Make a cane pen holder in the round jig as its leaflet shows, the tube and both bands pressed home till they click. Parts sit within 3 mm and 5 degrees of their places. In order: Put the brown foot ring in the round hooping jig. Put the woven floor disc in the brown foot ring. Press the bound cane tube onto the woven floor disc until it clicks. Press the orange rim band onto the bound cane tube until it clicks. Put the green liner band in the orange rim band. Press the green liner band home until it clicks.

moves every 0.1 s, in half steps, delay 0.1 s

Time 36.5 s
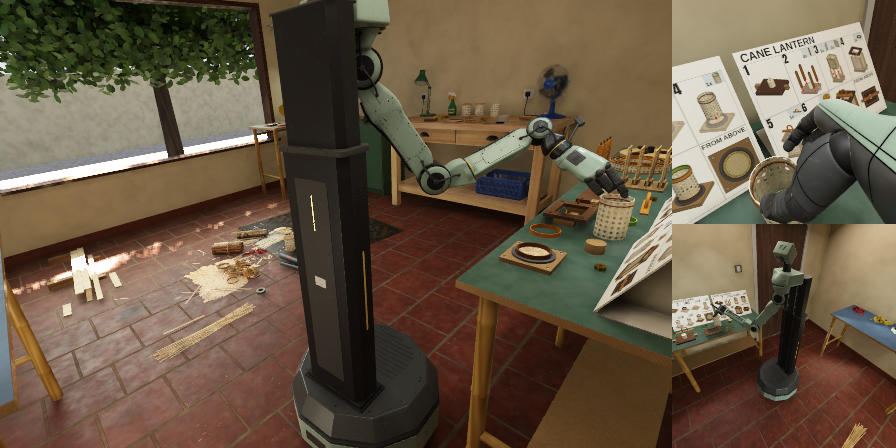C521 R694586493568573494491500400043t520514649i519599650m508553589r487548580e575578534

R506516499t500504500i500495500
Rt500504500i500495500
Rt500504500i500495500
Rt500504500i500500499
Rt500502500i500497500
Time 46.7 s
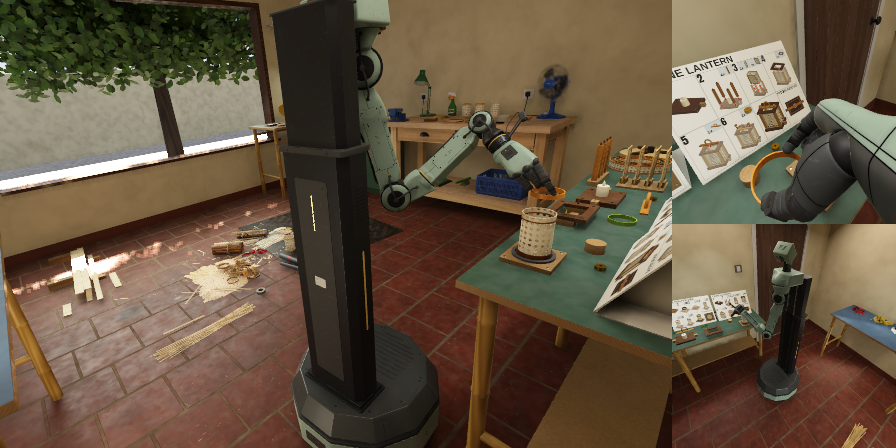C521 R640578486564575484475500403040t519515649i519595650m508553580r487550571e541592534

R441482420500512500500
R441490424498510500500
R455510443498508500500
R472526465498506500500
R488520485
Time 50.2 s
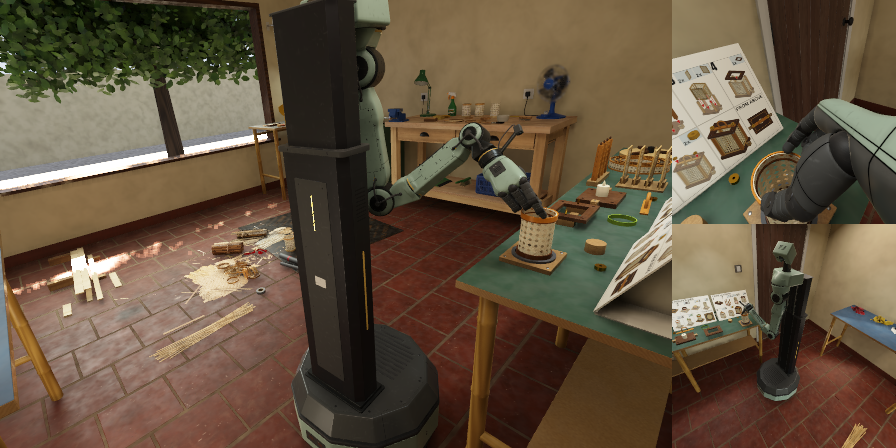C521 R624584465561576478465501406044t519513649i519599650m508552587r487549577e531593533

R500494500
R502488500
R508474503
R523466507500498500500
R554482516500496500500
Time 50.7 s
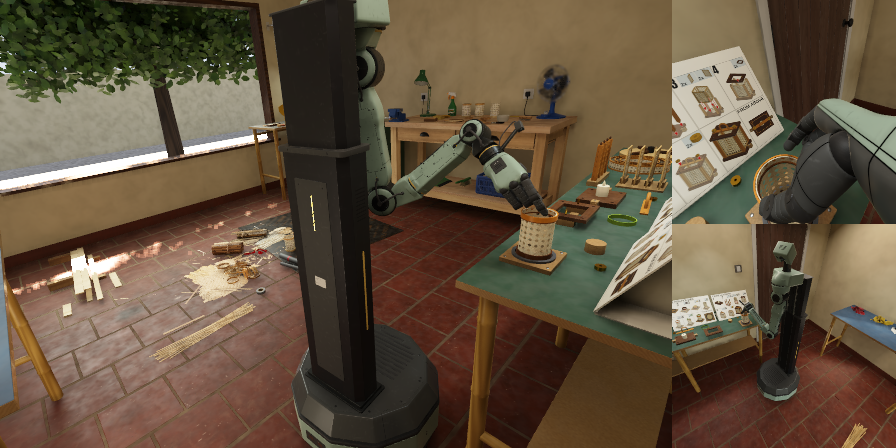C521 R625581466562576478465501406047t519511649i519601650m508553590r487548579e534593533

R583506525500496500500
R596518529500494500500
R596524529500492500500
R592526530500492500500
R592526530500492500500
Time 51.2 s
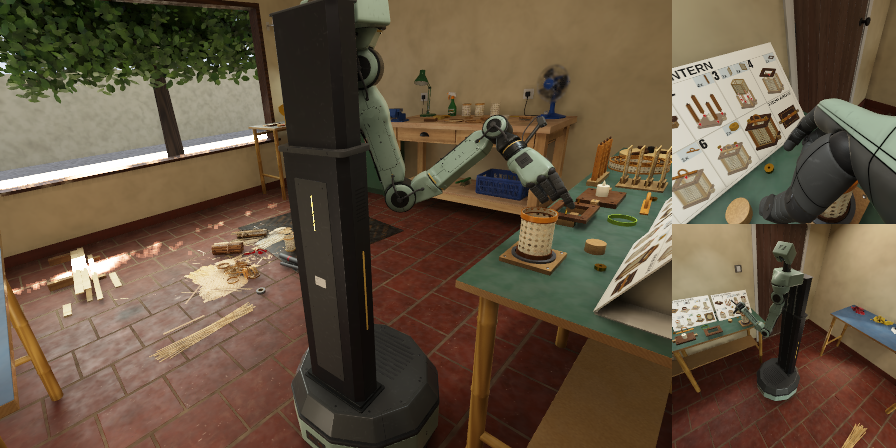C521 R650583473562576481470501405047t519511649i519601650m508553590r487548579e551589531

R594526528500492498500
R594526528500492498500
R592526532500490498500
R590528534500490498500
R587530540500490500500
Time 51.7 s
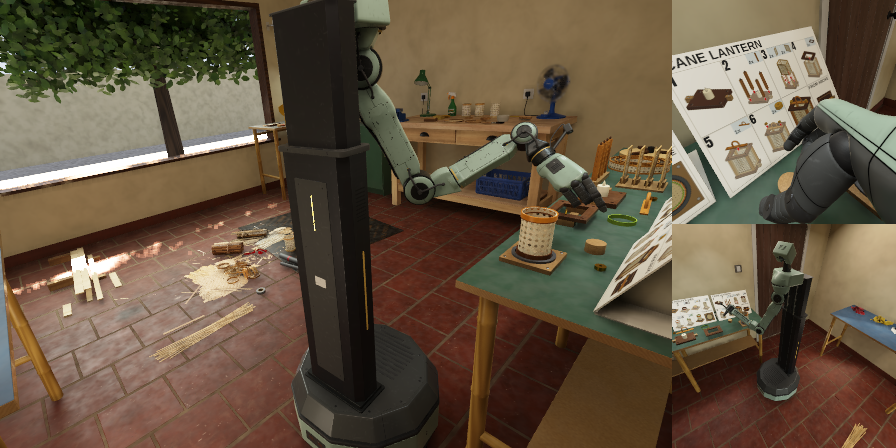C521 R676590481564576485478500403047t519511649i519601650m508553590r487548579e566583532

R582532547500492500500
R577534554502492498500
R573536560502492498500
R568538565500492498500
R564538569500492500500
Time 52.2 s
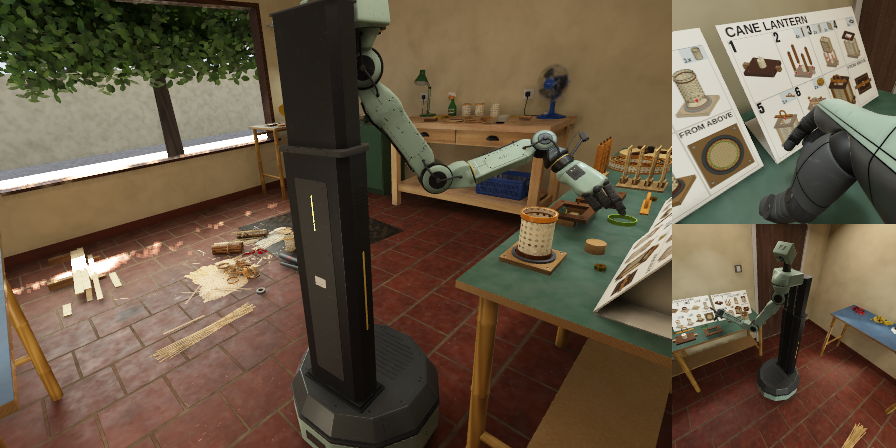C521 R698600496565576490485500401047t519511649i519601650m508553590r487548579e579575536

R564538569500492500500
R562538565500494500500
R551534557502494500500
R539524544
R521512524
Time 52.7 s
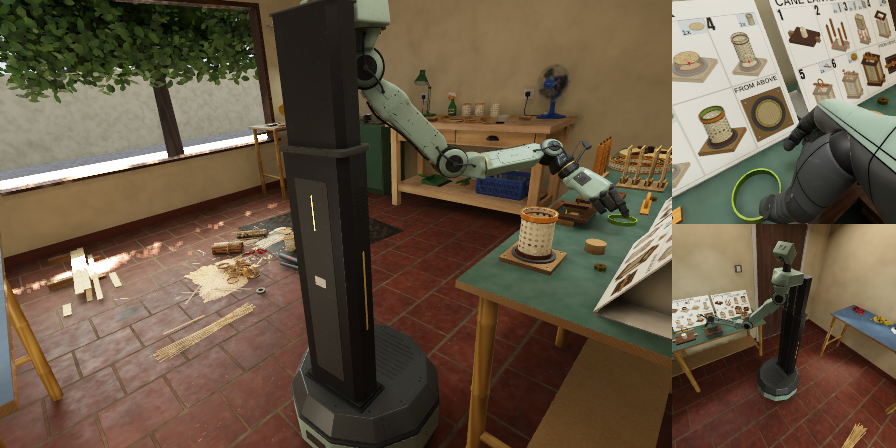C521 R713609512565576493490500401047t519511649i519601650m508553590r487548579e590566542

hold
hold
hold
R516508496t500502500i500498500
R532518494498498500500t500506500i500495500
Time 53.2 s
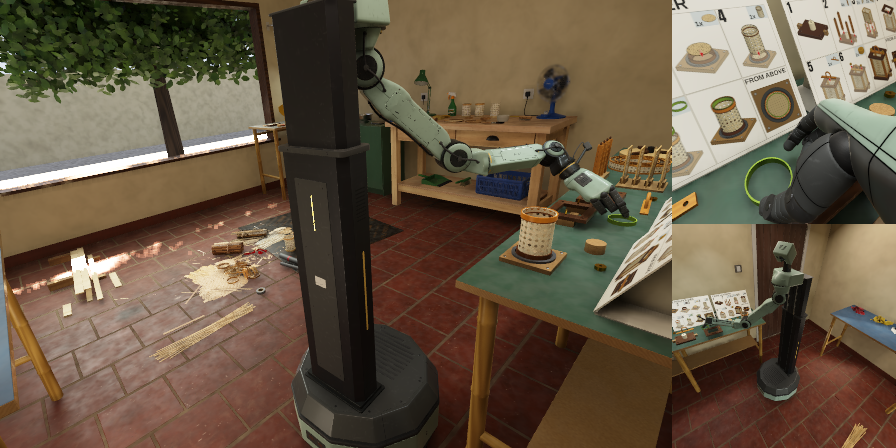C521 R716611515565576494491501400047t519511649i519601650m508553590r487548579e594562543

R528524495i500495500
R516526498t500505500i500495500
R506516499t500504500i500495500
Rt500504500i500495500
Rt500504500i500495500
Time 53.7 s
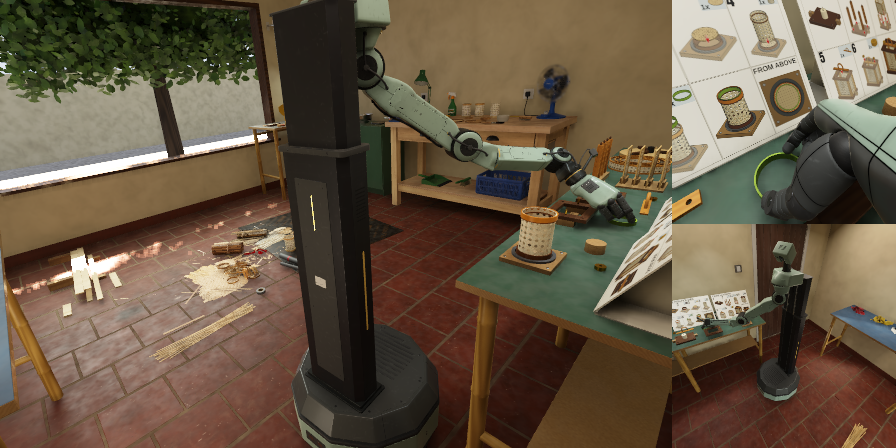C521 R722616514565576494491500400037t520517649i519595650m508553590r487548579e601555543

Rt500504500i500495500
Rt500504500i500495500
Rt499504500i501500500
Rt499502500i500497500
Rt500505499i501494499m500500497r500500497
R500498498i500494499m500499496r500500496
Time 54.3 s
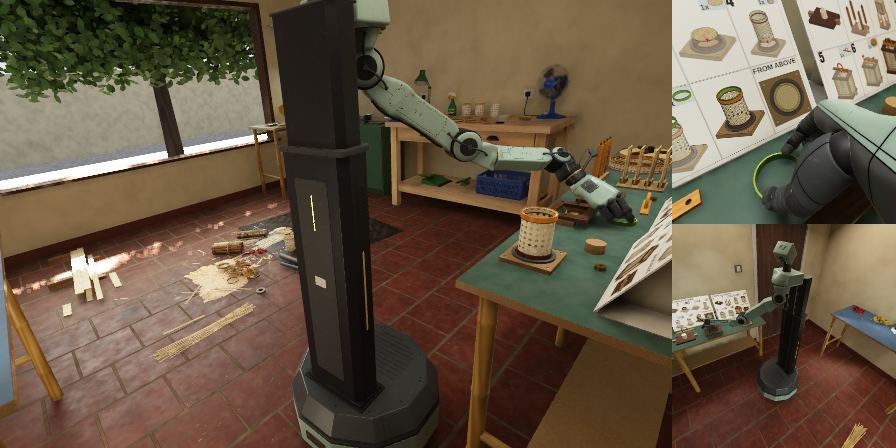C521 R722616514565576494491500400032t520521649i520591650m508553590r487548579e600555543

R491480491
R482458484500502498500m500500496r500500497
R469456471m500500496r500500497
R457462461500504500500m500500496r500501497
R450466451
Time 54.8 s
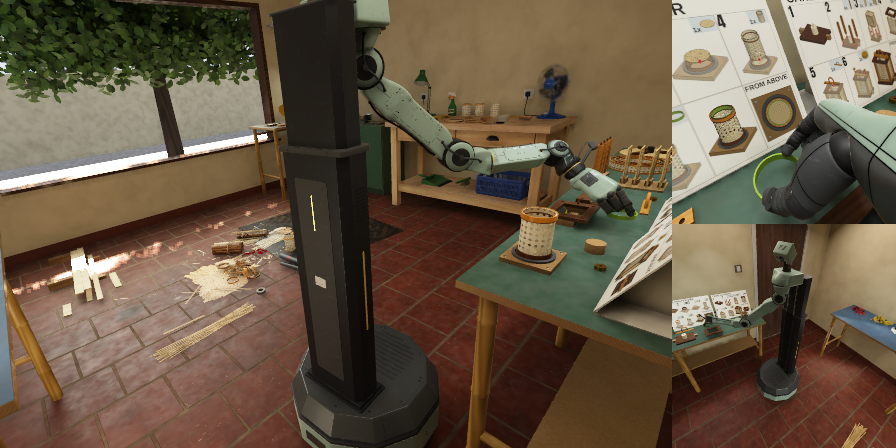C521 R715607508565575493490500401032t520520649i519591650m508552582r487549573e592565540

R443462444500504500500m500501498r500501498
R432460435500506500500
R426458432500508500500
R424458432500508500500
R421460439498510500500
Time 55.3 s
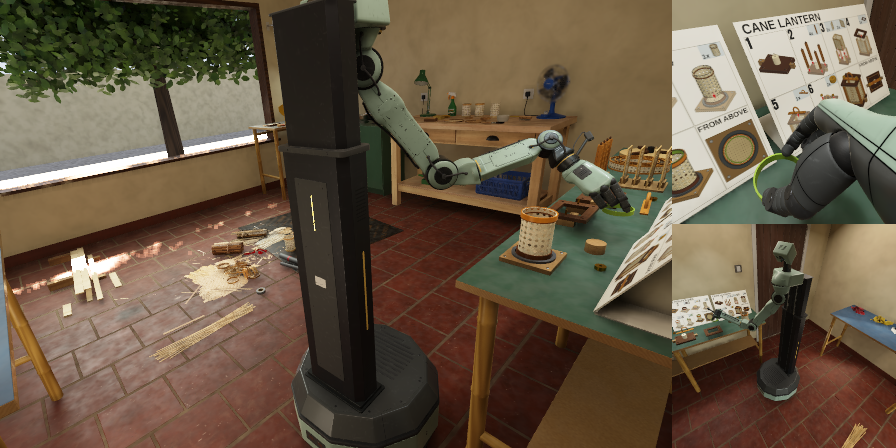C521 R698597493565575491485501401033t520520649i519591650m508553581r487550571e580575535

R415462445498510500500
R408464452500508500500
R403468459500508500500
R399470465498510500500
R400472469498510502500
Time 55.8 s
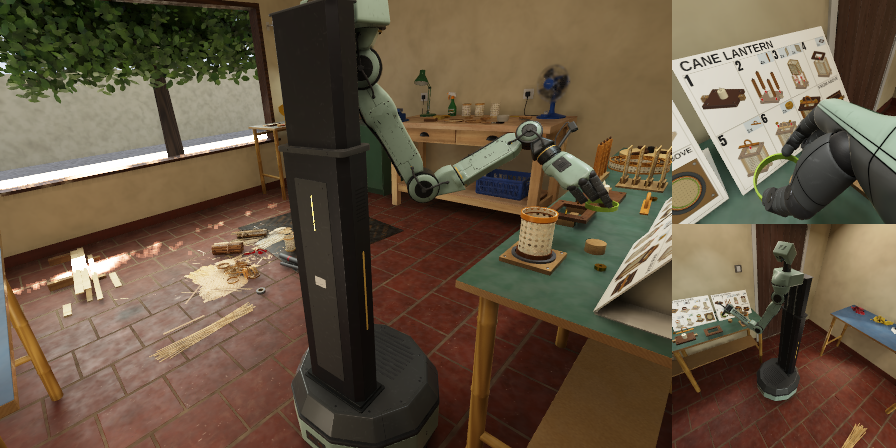C521 R673587479565575485478500403033t520520649i519591650m508553581r487550571e565583531

R400472471500510502500
R400472471500510500500
R400472471500508500500
R398472469500508502500
R398474469500508502500
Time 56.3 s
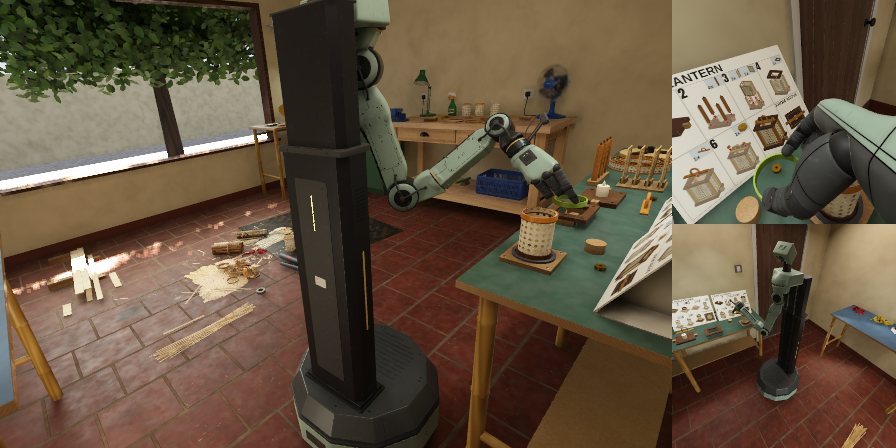C521 R645579472563575481470500405033t520520649i519591650m508553581r487550571e549589531

R402482471500506502500
R423504479500506502500
R448522486
R477518493498502500500
R494508497
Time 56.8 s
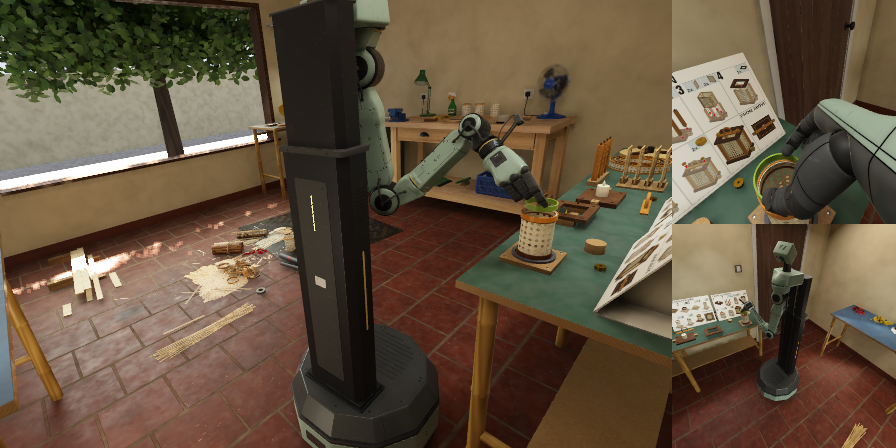C521 R624578466562575478466500406033t520520649i519591650m508553581r487550571e534593532

R500502500
hold
R500500500500502502500
R502504500503502510500
R504510500504500516500
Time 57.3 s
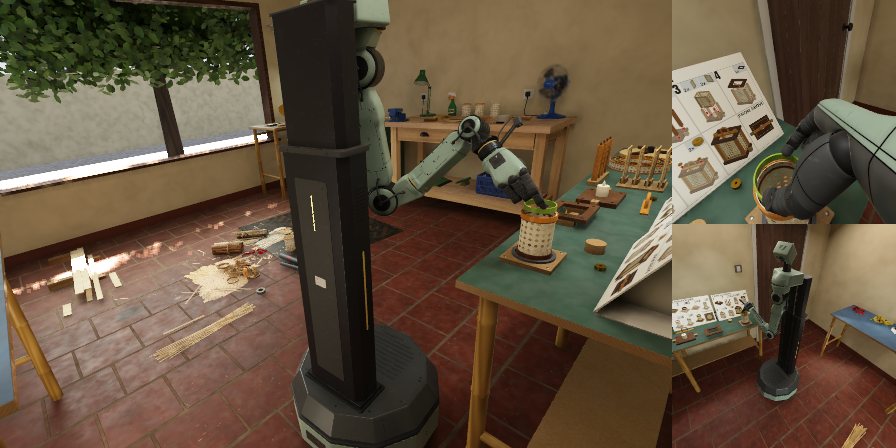C521 R624579466559577478465500406033t520520649i519591650m508553581r487550571e536592532

R504512500
R502510500
R498508500
R498510500500500496500
R498512500497500492500
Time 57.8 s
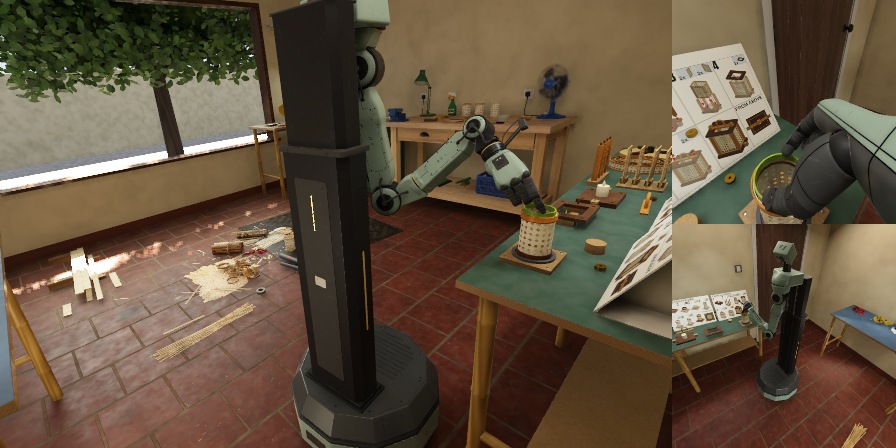C521 R624582466557579478465499406033t520520649i519591650m508553581r487550571e536592532

R498514500495500491500
R498508502497500492500
hold
hold
hold
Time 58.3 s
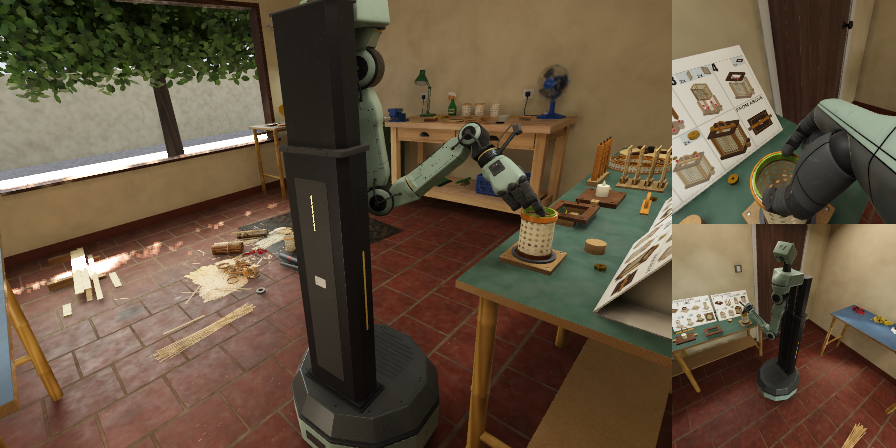C521 R624584466561576477465499406033t520520649i519591650m508553581r487550571e531593534

Rt500504500i501496500r500500501
R500502500t499502500i500499500m500500504r500500504
Rt499499500i500502500m500500507r500499507
Rt500497500i500504500m500500507r500499507
Rm500500505
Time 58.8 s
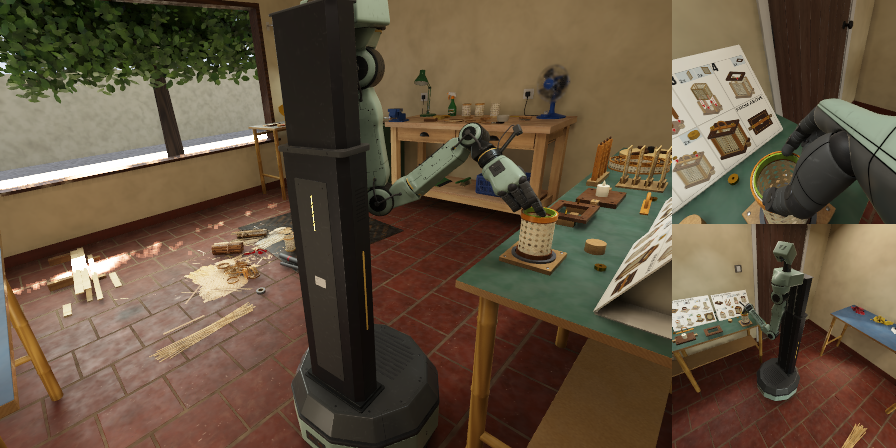C521 R624584466561576477465499406033t520520649i520592650m508553587r487549578e531593534

R500500500
R500492500t499497500i500502500
R500486500t499496500i500502500
R500490500t500498500
Rt500501500
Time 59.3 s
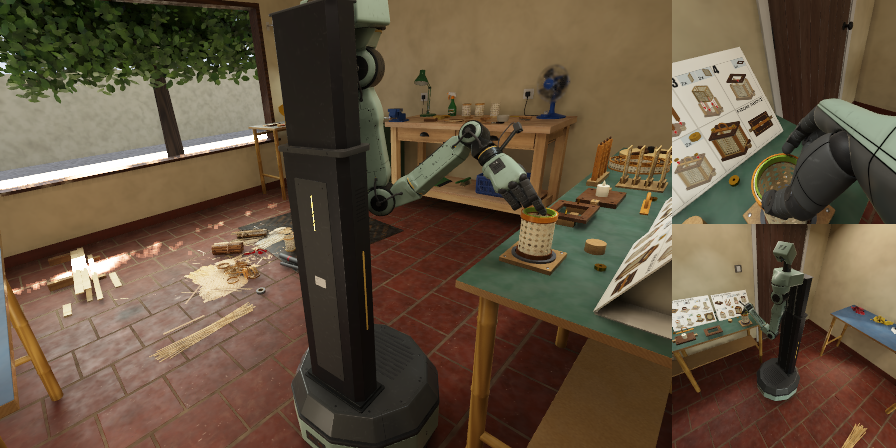C521 R624582466561576477465499406038t519517649i520595650m508553589r487549579e532593533

Rt500501500
Ri500499500
Rt500502500i500498500
R502502498t500505500i500495500
R504504498i500495500
R502504498t500505500i500495500
Rt500504500i500495500
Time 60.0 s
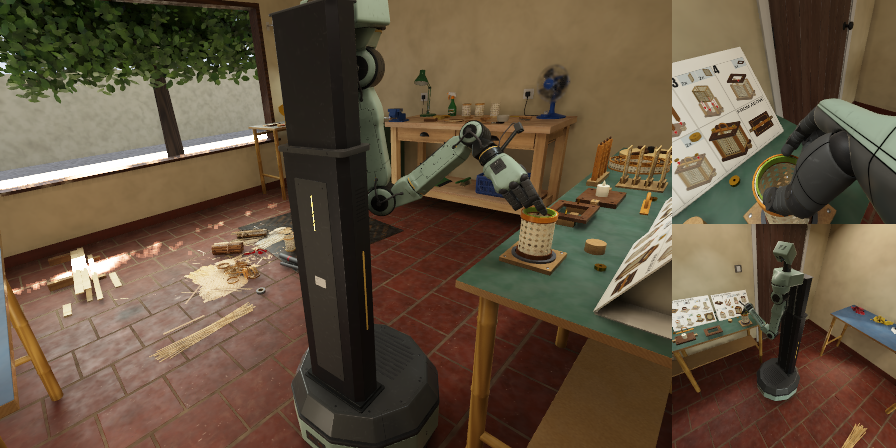C521 R625583465561576477465499406030t520522649i520589650m508553589r487549579e532593533

R500502500t500504500i500496500
R500502500i500496499
R500506500t501514497i502486497m500500498r500500498
R500510500t500501500i500499500m500500501r500500501
R500508500t500508498i500494499m500500499r500500499
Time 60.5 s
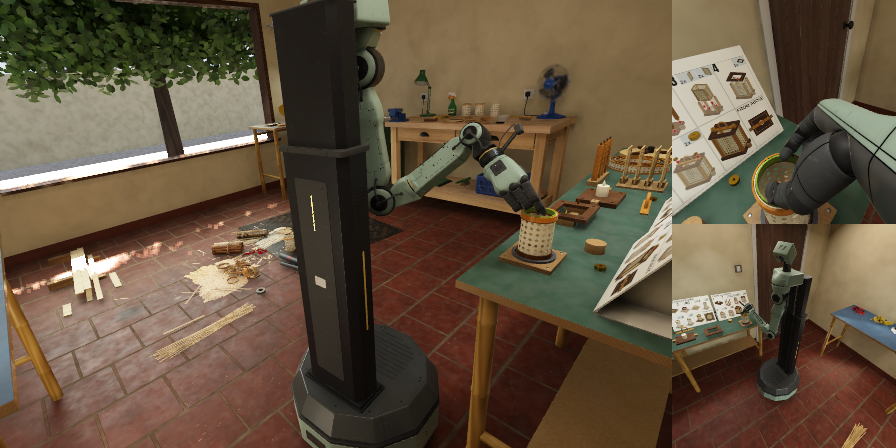C521 R625584465561576477465499406014t520533648i521578648m508553588r487549579e531593534

Rt499494501i498507501m500500501r500500501
hold
hold
R500504502t500497501i499503501
R500510502t501494500i500506500
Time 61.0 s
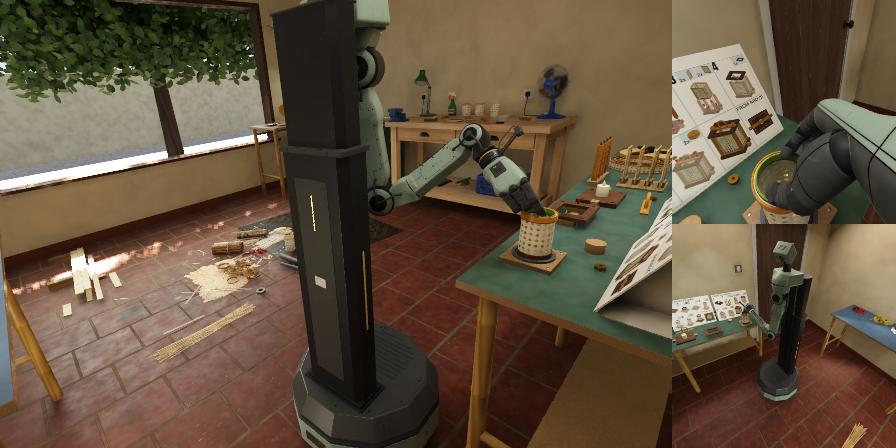C521 R625585465561576477465499406021t519528648i520584650m508553589r487549580e531593534

R500518502500502500500t501493500i500507500
R500526500t500491500i499509500
R502526500t498490501i498510501
R502526502t497489501i497512502
Rt497488501i497513502
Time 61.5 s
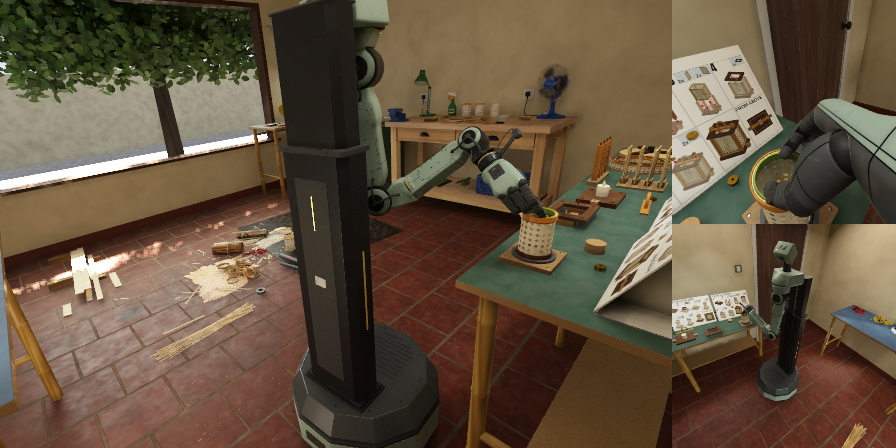C521 R625586465562575475464498407021t522528648i522583649m508553589r487549580e529593534

Rt496487501i496514502
Rt495486501i495516501
Rt495485501i495517501
R504524500t496493501i497508501
R502512500t497500501i498500501
R502496500t498502501i499499501
R502482500t498503501i499498501
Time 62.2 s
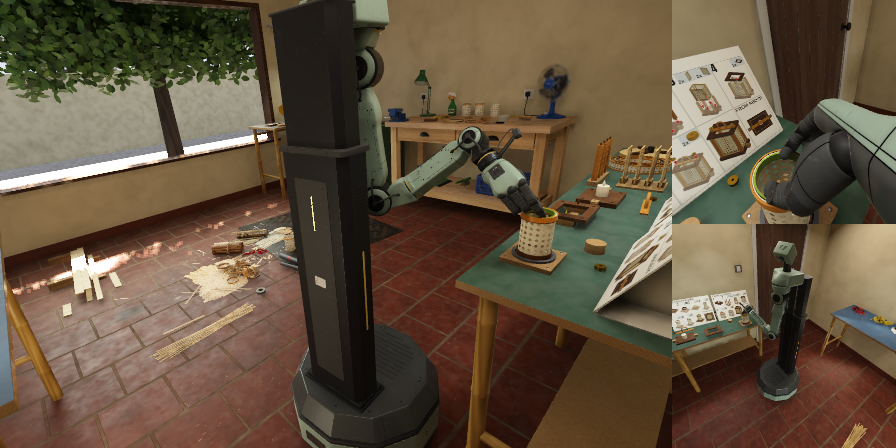C521 R624586466561575475464498407021t521528648i521583650m508553589r487549580e530593534

R502472500t500507499i501492499
R500478500t502522494i504478493m500500497r500500497
Rt499500500i500500499m500500501r500500501
Rt499494502i498508502m500500501r500500501
R500500500
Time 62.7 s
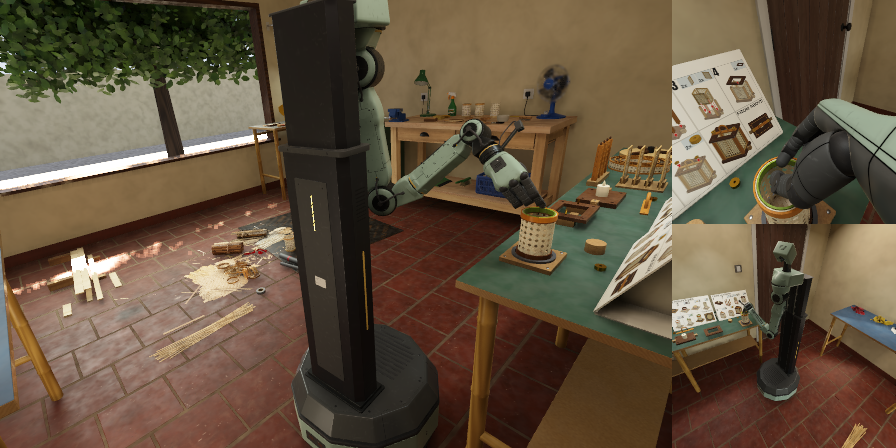C521 R625582465561576476464499407004t520539647i522573648m508552589r487548579e533593533

R500496502t500494501i499505501
R498478502t500494500i499506500
R496456500t500491500i499508500
R488438503t500490500i499510500
R477430509t501489500i500511500
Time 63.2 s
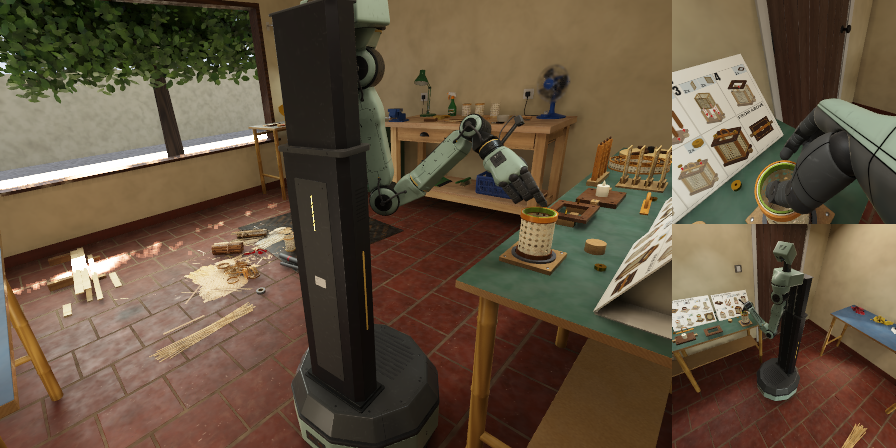C521 R624575466561576476464499407025t519526649i519587650m508553590r487549580e538592531

R473440509t500489500i500511500
R477456509t500488500i500511500
R487478506
hold
hold
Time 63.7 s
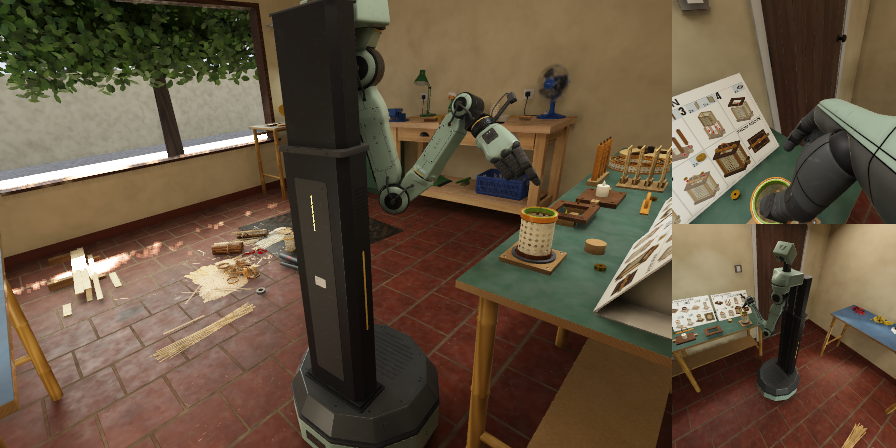C521 R619563468561576476464499407048t519510649i519602650m508553590r487549580e543591529

hold
hold
hold
hold
hold
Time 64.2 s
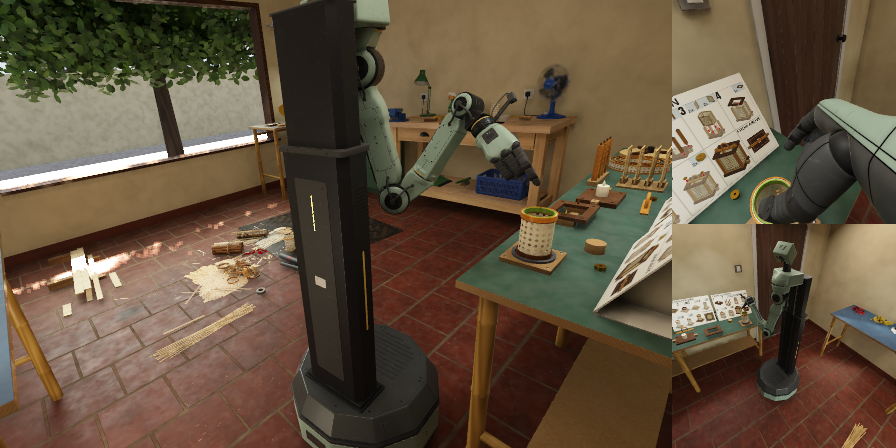C521 R619563468561576476464499407050t519509649i519603650m508553590r487549580e543591529

hold
hold
hold
hold
hold
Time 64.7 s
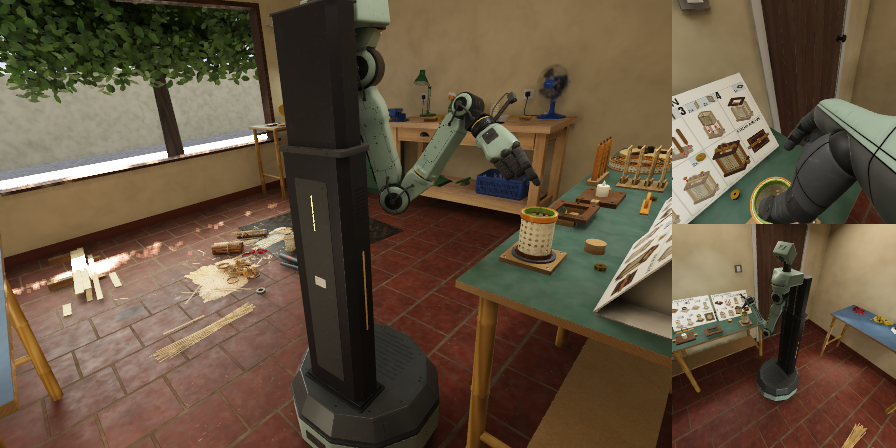C521 R619563468561576476464499407050t519509649i519603650m508553590r487549580e543591529

done
